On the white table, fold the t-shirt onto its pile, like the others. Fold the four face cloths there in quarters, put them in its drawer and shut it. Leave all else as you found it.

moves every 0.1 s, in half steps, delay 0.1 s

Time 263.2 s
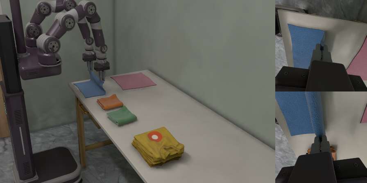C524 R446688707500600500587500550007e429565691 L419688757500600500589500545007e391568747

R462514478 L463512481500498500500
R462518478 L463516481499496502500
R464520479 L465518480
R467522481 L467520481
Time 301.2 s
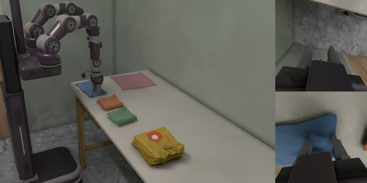C524 R437711707500600501552501414052e430584699 L423680809500600500414500449039e383578773

R494508506
R494508506499500502495
R494508506
R495508504500500500495
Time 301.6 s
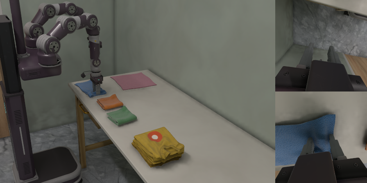C524 R436711708500600501552501414042e430584700 L423680809500600500414500449039e383579773

R494508506
R495508504502500501495
R495508504
R495508504499500502495
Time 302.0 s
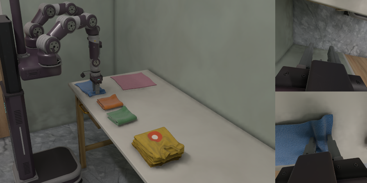C524 R436711709500600501552501414032e428584700 L423679809500600500414500449039e383579773

R494508506
R495508504500500500495
R494508506
R494508506500500500495
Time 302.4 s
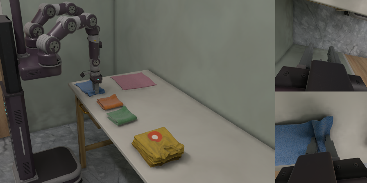C524 R435711710500600501551501414024e428584702 L423680810500600500414500449039e383579773

hold
R497508505501498503493
R496508507
R494506506500500500493
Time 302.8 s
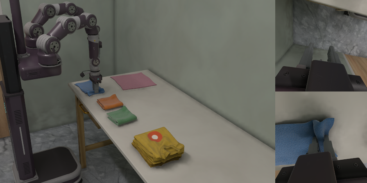C524 R435711711499600501552501415017e428584702 L423680810500600500414500449039e383579773

R495506504
R495508504500500500492
R497508505
R498506503500500500493
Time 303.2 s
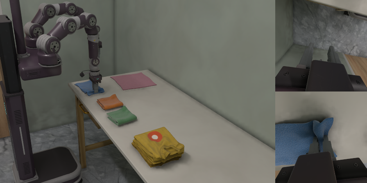C524 R434711712500600501552501414014e427584703 L423679810500600500414500449039e383578773

R498508503499500502493
R498508503501500503493
hold
R497506501500500500500
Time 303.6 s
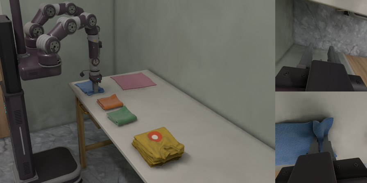C524 R434711712499600501552501414014e427584703 L423679809500600500414500449039e383579773

hold
hold
hold
R497498501
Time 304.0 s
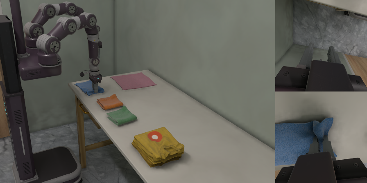C524 R434711712500600501552501414014e427584704 L423680810500600500414500449039e383578773

R495490501
R495482501
R494476503
R492474502
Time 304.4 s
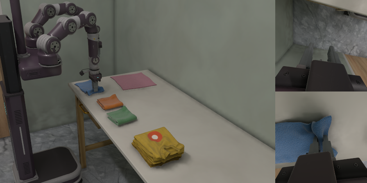C524 R433708713499600501552501414013e427582704 L423680810500600500414500449039e383578773

R491474504
R492474507498500499500
R491478508497500498500
R490480510495500497500
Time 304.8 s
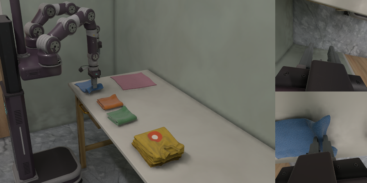C524 R431702715500600500552501415013e424576705 L423679810500600500414500449039e383578773

R487478514491502495500
R486476520491502492500
R482480522492500493500
R480484526491500492500
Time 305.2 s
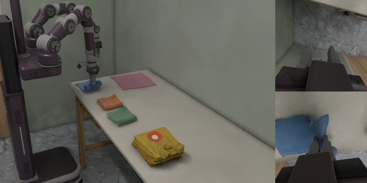C524 R429698719504600494551493415013e417573708 L423680810500600500414500449039e383578773

R479486527488502493500
R479490527486502492500
R479496527484500491500
R480502526485500489500
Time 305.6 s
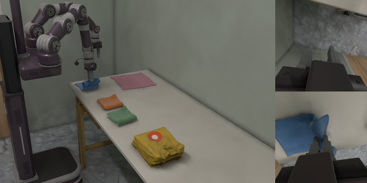C524 R425696725510598484550481416013e409574713 L423680810500600500414500449039e383578773

R481506524487500490500
R481510524489500491500
R482514522489500491500
R483516520491500492500
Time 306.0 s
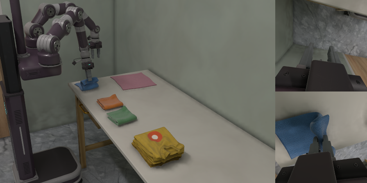C524 R421698731516595475548470418013e403580718 L423680810500600500414500449039e383578773

R483516520492500493500
R485514517491502495500
R486514515491502495500
R488514514493500496500
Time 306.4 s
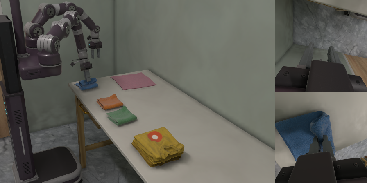C524 R418701735520593468546462420013e398587721 L423680810500600500414500449039e383578773

R490512513496500495500
R492508509498500496500
R495504504
hold
